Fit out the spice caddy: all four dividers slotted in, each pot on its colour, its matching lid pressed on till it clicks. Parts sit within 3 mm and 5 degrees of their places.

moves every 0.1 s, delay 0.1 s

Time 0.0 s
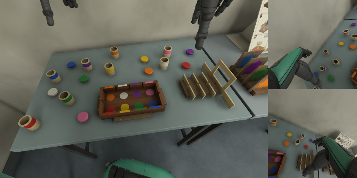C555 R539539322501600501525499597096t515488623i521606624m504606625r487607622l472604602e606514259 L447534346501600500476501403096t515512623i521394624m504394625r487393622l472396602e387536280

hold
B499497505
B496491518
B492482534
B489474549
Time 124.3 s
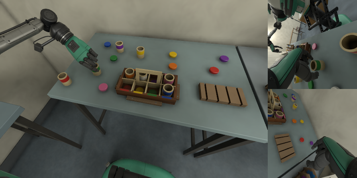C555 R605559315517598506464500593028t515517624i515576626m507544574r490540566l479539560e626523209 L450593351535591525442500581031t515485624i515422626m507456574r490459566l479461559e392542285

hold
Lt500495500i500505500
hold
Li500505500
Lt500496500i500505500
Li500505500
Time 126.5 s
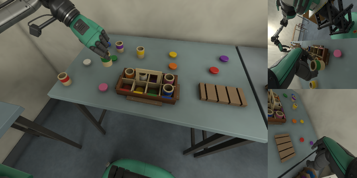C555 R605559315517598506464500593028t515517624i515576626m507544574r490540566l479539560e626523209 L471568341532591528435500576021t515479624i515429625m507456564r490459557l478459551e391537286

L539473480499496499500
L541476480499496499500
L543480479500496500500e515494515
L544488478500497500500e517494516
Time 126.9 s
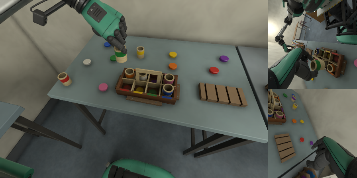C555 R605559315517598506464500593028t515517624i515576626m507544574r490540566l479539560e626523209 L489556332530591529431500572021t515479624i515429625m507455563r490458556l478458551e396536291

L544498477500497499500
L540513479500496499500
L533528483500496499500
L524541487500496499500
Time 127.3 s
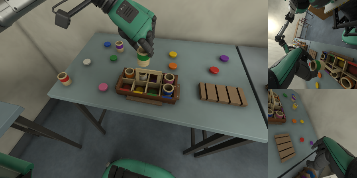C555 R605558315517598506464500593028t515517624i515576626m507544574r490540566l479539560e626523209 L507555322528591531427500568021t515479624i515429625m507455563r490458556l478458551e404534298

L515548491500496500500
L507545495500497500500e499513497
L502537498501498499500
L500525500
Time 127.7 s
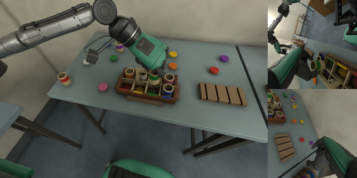C555 R605558315517598506464500593028t515517624i515576626m507544574r490540566l479539560e626523209 L515574318527591532423500564021t515479624i515429625m507455563r490458556l478458551e406541298

L500513500500500500500t500486497r500499500
hold
L500500500
hold
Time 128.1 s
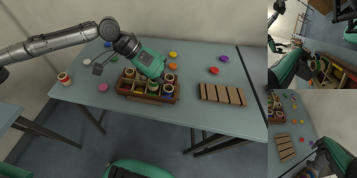C555 R605558315517598506464500593028t515517624i515576626m507544574r490540566l479539560e626523209 L515581318527591533423500563021t515479624i515429625m507455563r490457556l478458551e406543297

hold
hold
L500505499
L501510499
L501514499
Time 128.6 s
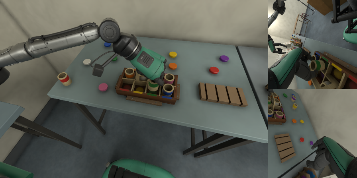C555 R605558315517598506464500593028t515517624i515576626m507544574r490540566l479539560e626523209 L515583318527591533423500563021t515479624i515429625m507455563r490457556l478458551e406544297

L500515500
L499515500
L500513499
L500509499
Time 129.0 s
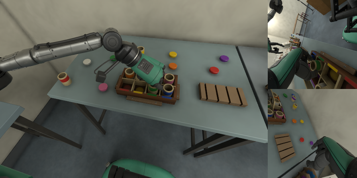C555 R605558315517598506464500593028t515517624i515576626m507544574r490540566l479539560e626523209 L515589318527591533423500563021t515479624i515429625m507455563r490457556l478458551e406546297

L500505500
hold
hold
hold
Lt500493499i501507499
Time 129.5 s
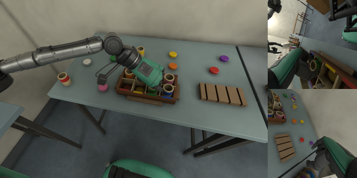C555 R605558315517598506464500593028t515517624i515576626m507544574r490540566l479539560e626523209 L515591318527591533423500563021t515479624i515429625m507455563r490457556l478458551e406547296

Lt500501500i500501500
Li500499500
Lt500501500i500498500
Lt500501500i500498500
Lt500503500i500497500
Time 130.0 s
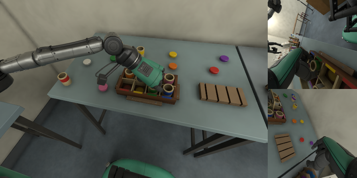C555 R605558315517598506464500593028t515517624i515576626m507544574r490540566l479539560e626523209 L515591318527591533423500563024t515481624i515427626m507455563r490457556l478458551e406547296

Lt500505500i500495500m500501504r500501502l501502502
Lt500503500m500501506r500502506l501502503
Lm500500506r500501505l501502506
Lm500500506r500501503
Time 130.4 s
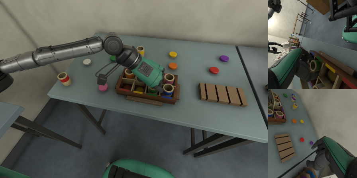C555 R605558315517598506464500593028t515517624i515576626m507544574r490540566l479539560e626523209 L515591318527591533423500563030t514484624i515422626m507456567r490459560l479460553e406547296

L500494500m499500506r500500502l500501503
L500485500r500500502l500500502
L500473500r500500502l500500502
L500462500m500500501r500500502e500484504
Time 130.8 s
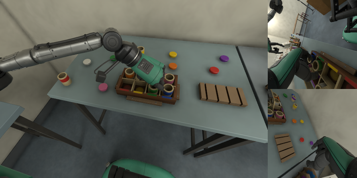C555 R605558315517598506464500593028t515517624i515576626m507544574r490540566l479539560e626523209 L515587318527591533423500563030t514484624i515422626m506456574r490459563l479461558e406546297

L498460508500499500500r500500502e501482505
L496465521500498500500l500500501
L494477534r500501502
L493489542500499500500
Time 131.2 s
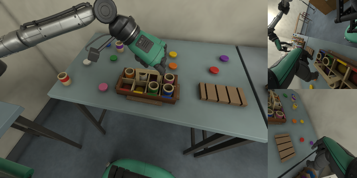C555 R605558315517598506464500593028t515517624i515576626m507544574r490540566l479539560e626523209 L514571324527590533422500562030t514484624i515422626m506456574r490459565l478461559e406540299

L492499546500498500500
L492505547500498500500
L492509547500498500500e514501507
L492511546501498500500
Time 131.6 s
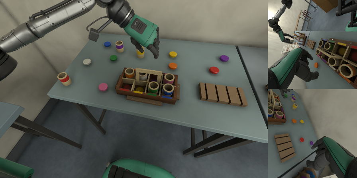C555 R605558315517598506464500593028t515517624i515576626m507544574r490540566l479539560e626523209 L511571344526591533420501560030t514484624i515422626m506456574r490460566l478461560e411541301

L492512545501498500500
L492515545501498500500
L493516545501498500500
L493518543501498501500
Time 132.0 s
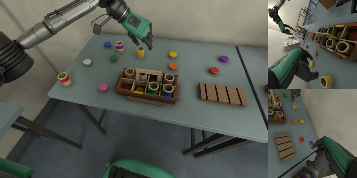C555 R605559315517598506464500593028t515517624i515576626m507544574r490540566l479539560e626523209 L507577365525591534419501558030t514484624i515422626m506456574r490460566l478461560e420542305

L493519537501498501500
L495519527501498500500
L497515516
L499508506
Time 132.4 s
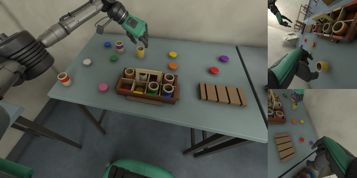C555 R605559315517598506464500593028t515517624i515576626m507544574r490540566l479539560e626523209 L505586379524591534417501556030t514484624i515422626m506456574r490460566l478461560e431544308

L500503501
hold
hold
hold
L499502499
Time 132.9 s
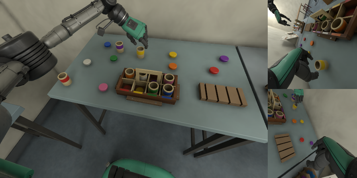C555 R605559315517598506464500593028t515517624i515576626m507544574r490540566l479539560e626523209 L505587380524590535417500556030t514484624i515422626m506456574r490460566l478461560e433545308

L498505499e497499500
L498510499
L499513500
L500510500
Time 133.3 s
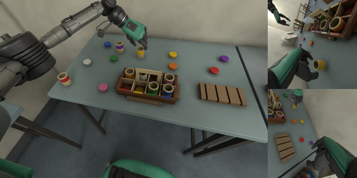C555 R605558315517598506464500593028t515517624i515576626m507544574r490540566l479539560e626523209 L504590379524590535417500556030t514484624i515422626m506456574r490460566l478461560e432545308

L501505500
hold
L500500499
hold
